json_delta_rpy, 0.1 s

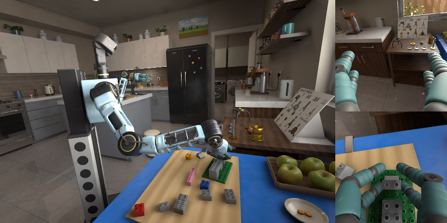R 567 -412 68, 50 47 -73, 68 -73 0, 16, tips 19 -16 131, 19 16 131, -19 21 133, -19 -20 132. L 377 422 424, 91 -38 -19, -40 -90 -14, 112, tips 19 66 131, 19 -66 131, -19 -66 131, -19 66 131. Base. Camera 180 -997 439, 23 95 -23, 97 -25 -6

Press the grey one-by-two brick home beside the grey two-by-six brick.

{"right": {"position": {"x": -0.3, "y": 0.2, "z": -1.7}, "grip": 0.15}}
